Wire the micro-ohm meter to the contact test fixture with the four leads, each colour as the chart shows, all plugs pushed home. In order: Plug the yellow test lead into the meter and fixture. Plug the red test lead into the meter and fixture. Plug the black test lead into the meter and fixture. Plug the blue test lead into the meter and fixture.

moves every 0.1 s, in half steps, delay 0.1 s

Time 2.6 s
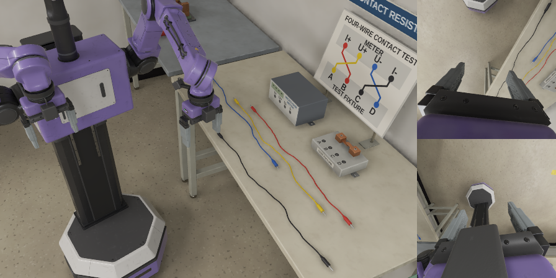C542 R399673447500600500419500442094e318627466 L493691467500600500581500558094e461626544

L503500503 B514500501
B525500501
B536500501
B545500500
B553500500
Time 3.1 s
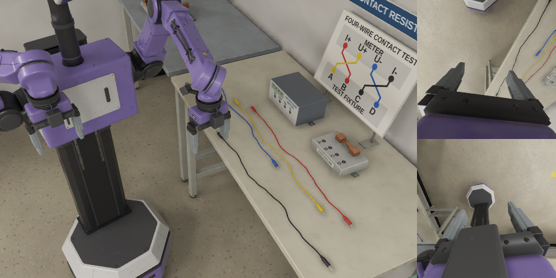C542 R407673435500600500419500442094e326627454 L502691455500600500581500558094e470626532

R503500497 B560500500
B564500500
B567500500
B568500500
B567500500
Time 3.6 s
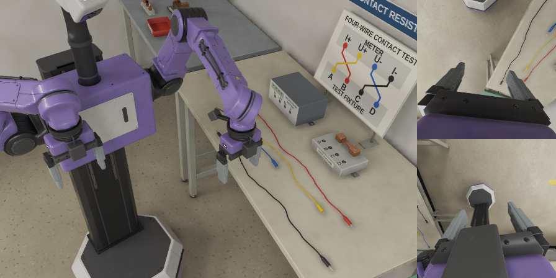C542 R426673410500600500419500442094e342627432 L520691430500600500581500558094e486626510

B564500500
B559500500
B552500500
B545500500
B536500500
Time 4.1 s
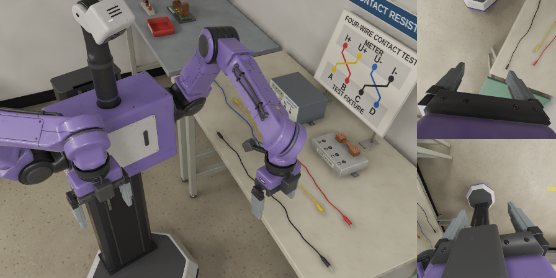C542 R446673382500600500419500442094e364627402 L540692402500600500581500558094e508626479

B525500500
B514500500
B504500501
B500500506
B499500515
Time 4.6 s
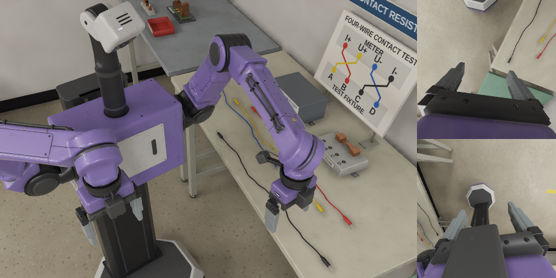C542 R450673376500600500419500442094e368627396 L545692397500600500581500558094e512626473

B500500524
R505502498 B500500532
L504502500 B500500539
L502500504 B500500546
R500498504 B500500553
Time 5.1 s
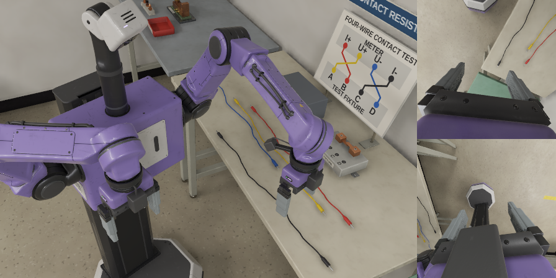C542 R461673379500600500426500433094e376627391 L553692410500600500574500567094e512626482

L500498504 B500500559
B500500565
B500500570
B500500574
B500500578
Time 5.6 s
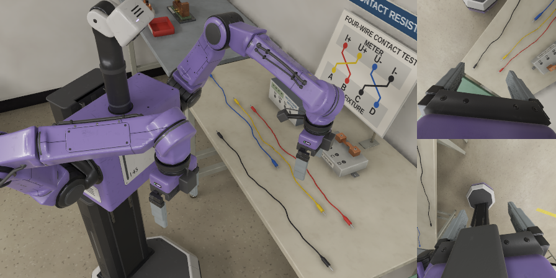C542 R484673391500600500444500417094e398627382 L566691442500600500556500583094e510626501

B500500581
R501500502 L499500503 B500500583
R501500502 B500500584
B500500584
B500500584
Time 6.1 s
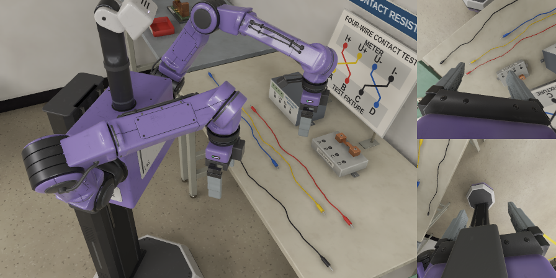C542 R509673412500600500471500404094e429627378 L571691486500600500529500596094e500625525

B500500583
B500500581
B500500578
B500500574
B500500569
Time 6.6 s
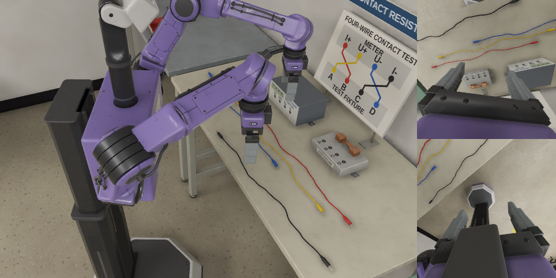C542 R525673439500600500501500400094e460627383 L563691529500600500499500600094e483625544

B500500564
L499498498 B500500559
R499500498 B500500553
B500500545
L501500497 B500500538
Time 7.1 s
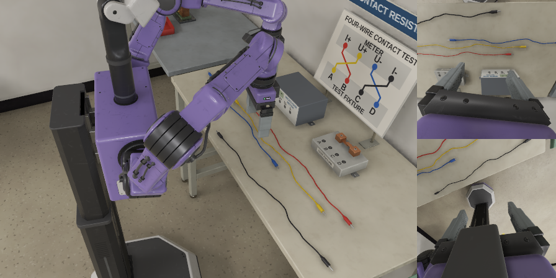C542 R532673462500600500523500403094e482627393 L549691557500600500477500597094e467625555

B500500530
B500500523
R499500498 B500500514
R498500496 L501500497 B500500506
hold
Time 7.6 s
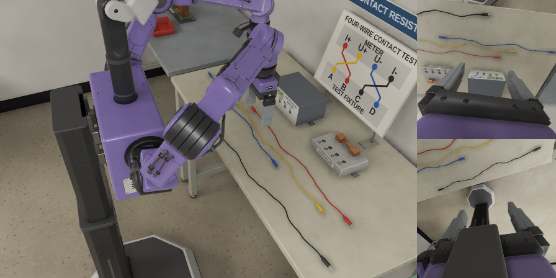C542 R533673471500600500532500405094e491627399 L542691568500600500468500595094e459626559

hold
hold
hold
hold
R517518495493488503500e532514503 L495514513503512507500
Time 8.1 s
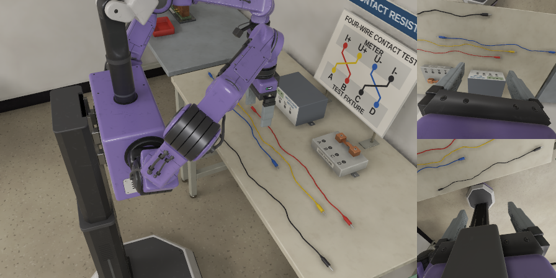C542 R533673471500600500532500405094e491627399 L542691567500600500468500595094e459626559

R535538489485474506496e565530509 L489528525506524515496
R553554486480464509500e587544514 L487540534509534520500
R560560487478462510489e581542521 L488544538510536524493
R560560487476462510500e567536529 L486544539510536524500
R555558487476460510494 L482542538512536523494
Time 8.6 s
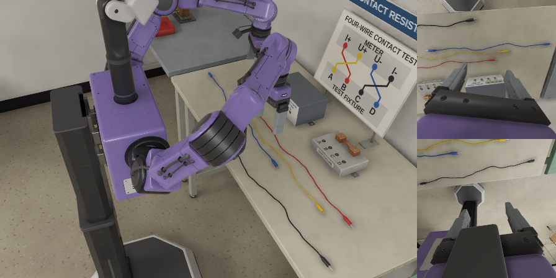C542 R542682469496599488551491414083e503633401 L540698573488599506488492599083e463628561

R553558486476460510500 L482542538511536521500
R555558485478460510493 L484542538511536521494
R557560486478460510500 L486544537510536522500
R560560487478460510494 L486542539510534522493
R558558488476460510500e547538536 L486542539510534522500
